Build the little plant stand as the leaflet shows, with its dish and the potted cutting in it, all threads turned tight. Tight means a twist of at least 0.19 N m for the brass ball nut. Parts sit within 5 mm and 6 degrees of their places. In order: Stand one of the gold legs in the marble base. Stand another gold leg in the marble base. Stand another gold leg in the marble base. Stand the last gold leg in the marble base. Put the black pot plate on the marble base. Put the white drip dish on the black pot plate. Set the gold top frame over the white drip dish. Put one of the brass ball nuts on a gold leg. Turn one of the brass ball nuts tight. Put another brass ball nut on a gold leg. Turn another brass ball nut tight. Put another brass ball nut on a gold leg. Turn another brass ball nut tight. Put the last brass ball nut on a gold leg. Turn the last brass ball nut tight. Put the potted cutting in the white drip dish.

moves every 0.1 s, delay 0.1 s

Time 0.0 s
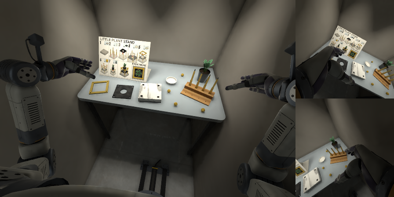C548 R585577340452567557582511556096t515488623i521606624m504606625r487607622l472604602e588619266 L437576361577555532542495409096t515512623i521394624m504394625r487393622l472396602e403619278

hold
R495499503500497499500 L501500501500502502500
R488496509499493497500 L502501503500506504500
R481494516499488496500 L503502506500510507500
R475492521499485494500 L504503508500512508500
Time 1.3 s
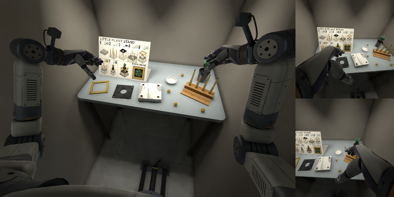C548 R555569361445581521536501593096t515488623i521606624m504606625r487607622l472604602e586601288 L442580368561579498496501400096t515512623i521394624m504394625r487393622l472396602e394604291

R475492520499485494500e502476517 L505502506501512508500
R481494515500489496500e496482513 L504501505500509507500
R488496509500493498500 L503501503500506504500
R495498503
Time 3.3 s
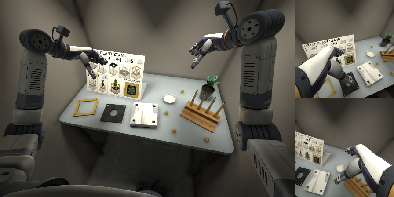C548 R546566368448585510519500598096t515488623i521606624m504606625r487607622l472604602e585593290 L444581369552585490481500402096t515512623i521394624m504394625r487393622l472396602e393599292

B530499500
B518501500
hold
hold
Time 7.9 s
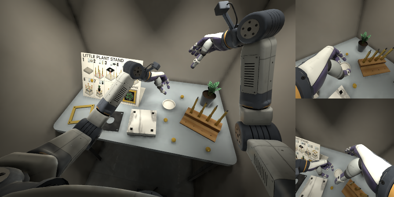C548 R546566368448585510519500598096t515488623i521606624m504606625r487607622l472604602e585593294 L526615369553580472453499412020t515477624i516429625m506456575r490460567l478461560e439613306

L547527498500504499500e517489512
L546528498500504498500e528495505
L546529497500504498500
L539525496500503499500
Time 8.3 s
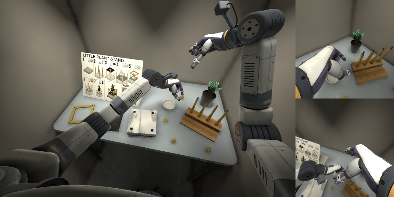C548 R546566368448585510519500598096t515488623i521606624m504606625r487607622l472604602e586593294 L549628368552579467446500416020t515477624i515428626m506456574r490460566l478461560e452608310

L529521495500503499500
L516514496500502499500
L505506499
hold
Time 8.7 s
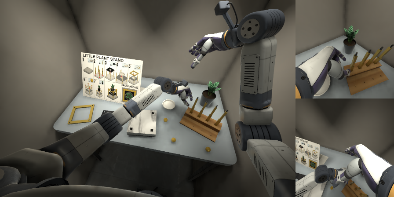C548 R546566368448585510519500598096t515488623i521606624m504606625r487607622l472604602e585593294 L560635366551578465443500418020t515477624i515428626m506456574r490460566l478461560e459608309

L500500500500500500500
hold
L503504498
L507510496
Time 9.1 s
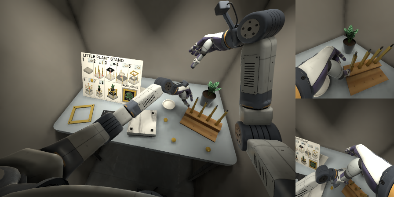C548 R546566368448585510519500598096t515488623i521606624m504606625r487607622l472604602e585593294 L560636366551578465443500418020t515477624i515428626m506456574r490460566l478461560e459608309

L509514493
L510515493
L509514493
L508512494e504500499
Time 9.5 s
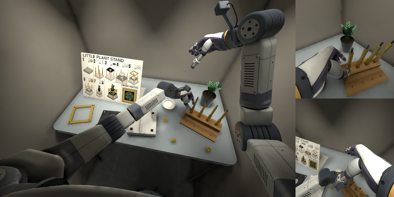C548 R546566368448585510519500598096t515488623i521606624m504606625r487607622l472604602e585593294 L564642363551578465443500418020t515477624i515428626m506456574r490460566l478461560e462609307

L506508496e501498501
hold
L500501500
hold
Li500503499
Lt500496500i500507499
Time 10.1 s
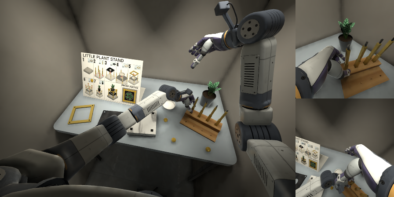C548 R546566368448585510519500598096t515488623i521606624m504606625r487607622l472604602e585593294 L566645362551578465443500418020t515477624i515428626m506456574r490460566l478461560e463609307

Li500506500
Lt500496500
Lt500497500i500504500
Lt500497500i501505500
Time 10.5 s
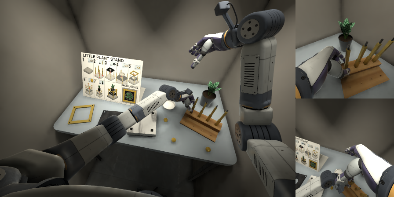C548 R546566368448585510519500598096t515488623i521606624m504606625r487607622l472604602e585593294 L566645362551578465443500418013t515474624i515434626m506456574r490460566l478461560e463609307

Lt500497500i501505500
Lt500496500i501505500
Li500505500
Lt500496500i500505500
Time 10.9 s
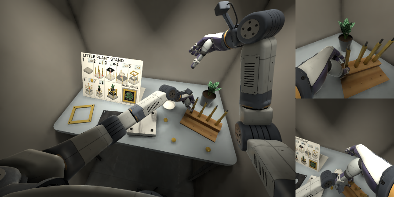C548 R546566368448585510519500598096t515488623i521606624m504606625r487607622l472604602e585593294 L566645362551578465443500418007t515470624i516440626m506456575r490460566l478461560e463609307

Lt500499500i500502500
Lt500497499i501504498m500500499l501500499
Lt500492498i501508497m500500497r500500498l501500497
Lt501489497i502511496r500500497
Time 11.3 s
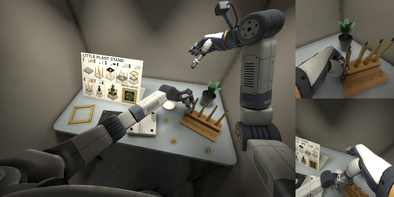C548 R546566368448585510519500598096t515488623i521606624m504606625r487607622l472604602e585593294 L566645362551578465443500418005t515469624i516443626m506456574r490460566l479461560e463609307

Lt501489497m500500497r500500497l501500497
Lt501489497m500500497r500500497l501500497
Lm500500497r500500497
Lt501489497i501511496m500500497r500500497l500500498
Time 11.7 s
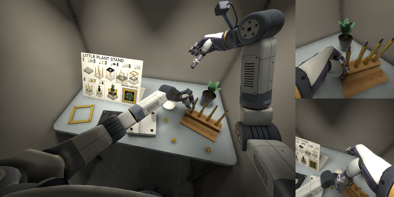C548 R546566368448585510519500598096t515488623i521606624m504606625r487607622l472604602e585593294 L566645362551578465443500418003t515468624i517444625m506456570r490460562l479461556e463609307

Lm500500497r500500497l500500498
Lm500500497l501501500
Ll501500502
Ll501500502
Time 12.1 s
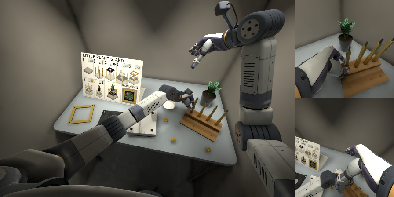C548 R546566368448585510519500598096t515488623i521606624m504606625r487607622l472604602e585593294 L566645362551578465443500418003t515468624i516444625m506456566r490460559l479461555e463609307

Ll501500502
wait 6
L500491500
L500483500
L500478500
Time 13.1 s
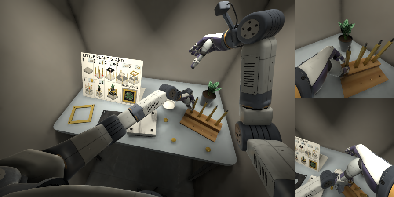C548 R546566368448585510519500598096t515488623i521606624m504606625r487607622l472604602e585593294 L566642362551578465443500418003t515468624i516444625m506456566r491460559l480461556e463609307

L500480500
L500487500
L500495500
hold
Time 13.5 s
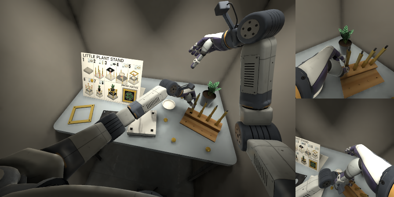C548 R546566368448585510519500598096t515488623i521606624m504606625r487607622l472604602e585593294 L566636362551578465443500418003t515468624i516444625m506456566r491460559l480461556e462608309

hold
L493491500500497500500
L484482499500494500500
L469480498500491500500
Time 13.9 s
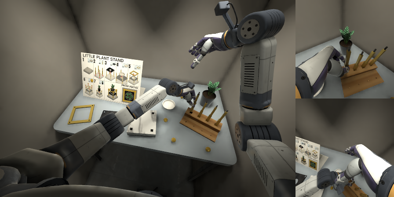C548 R546566368448585510519500598096t515488623i521606624m504606625r487607622l472604602e585593294 L564633362552579467446500416003t515468624i516444625m506456566r491460559l480461556e460608309

L457483497500489500500
L450488497500489500500
L448493497499489500500
L448497498499489500500
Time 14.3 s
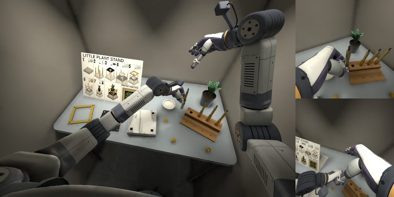C548 R546566368448585510519500598096t515488623i521606624m504606625r487607622l472604602e586593294 L546627361557579476460501409003t515468624i516444625m506456566r491460559l480461556e446613306

L448500497500489500500
L448503497500490500500
L448506497499489500500e458505479
L450511497499489500500
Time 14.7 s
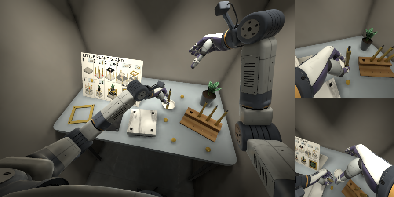C548 R546566368448585510519500598096t515488623i521606624m504606625r487607622l472604602e585593294 L524627360560578485475501403003t515468624i516444625m506456566r491460559l480461556e428618297

L455515497500489500500
L467519498500491500500
L481518499500493500500
L492512499
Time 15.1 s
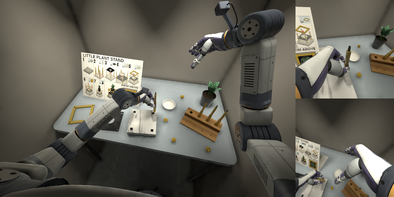C548 R546566368448585510519500598096t515488623i521606624m504606625r487607622l472604602e586593294 L507633360562578494490500401003t515468624i516444625m506456566r491460559l480461556e415620287

hold
hold
hold
L501501501499498501500
L501502501498497501500
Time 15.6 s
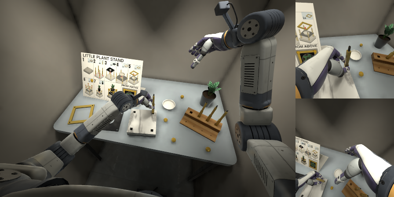C548 R546566368448585510519500598096t515488623i521606624m504606625r487607622l472604602e585593294 L506635359562578495491500400003t515468624i516444625m506456566r491460559l480461556e413621284

L501502501497497500500
L500502501497497500500
L500503501
L500506501499499501500
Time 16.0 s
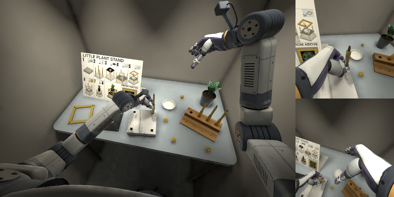C548 R546566368448585510519500598096t515488623i521606624m504606625r487607622l472604602e585593294 L506636360562579495496497400003t515468624i516444625m506456566r491460559l480461556e415622285

L500511500
L500514500
L500516500
L500515500
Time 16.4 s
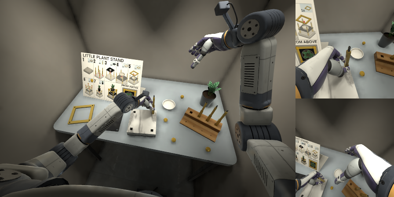C548 R546566368448585510519500598096t515488623i521606624m504606625r487607622l472604602e585593294 L506641360561579495497496400003t515468624i516444625m506456566r491460559l480461556e416623283

L500509500
hold
L500500500
hold
Lt501492498i501508497l500501501
Lt500497499i500503499l500500501
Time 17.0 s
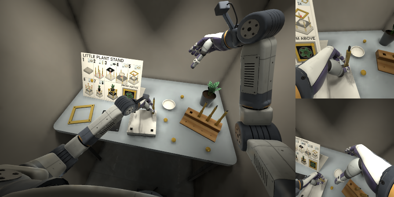C548 R546566368448585510519500598096t515488623i521606624m504606625r487607622l472604602e585593294 L506645360561579495497496400004t515468624i516443625m506456566r491460559l479462556e416624282

Lt500501500i500499500l500499500
Lt500503500i500497500l500499500
Lt500505500i499495500
Lt500511500i499486500m500501503r500500503l500500502
Lt500507500i499488500m500502504r500500504
Lt500503500m500502504r500501503
